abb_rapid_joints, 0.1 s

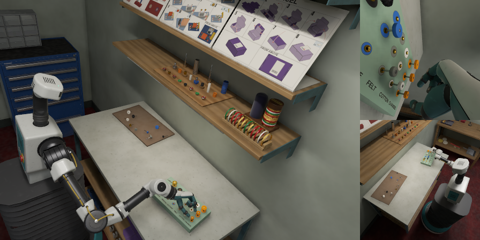R joints 15 58 97 12 -59 -6, 520 -630 84, 10 -75 -66, 99 8 7, 17, tips 15 25 124, 15 69 125, 7 43 71, -9 41 64, -21 39 58. Torso joints 238. Base. Camera -132 -1157 1189, 55 61 -57, 79 -60 13
MoveAbsJ [15.4,57.5,96.9,12.5,-59.2,-5.7], vmax, fine, tool0;
g_MoveTo 16.7;
Set_thumb [15.2,24.6,124.2];
Set_index [15.3,69.3,125.3];
Set_middle [6.8,43.4,71.5];
Set_ring [-9.4,41.0,64.2];
Set_little [-21.3,39.4,58.0];
Set_torso [238.1];
Set_base [0.0,0.0,0.0];

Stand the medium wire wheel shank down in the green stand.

MoveAbsJ [26.1,45.3,98.0,2.5,-71.9,1.2], vmax, fine, tool0;
g_MoveTo 17.5;
Set_thumb [15.4,23.6,124.2];
Set_index [14.9,69.6,125.3];
Set_middle [5.7,43.4,73.0];
Set_ring [-10.4,41.0,65.6];
Set_little [-21.3,39.3,59.6];
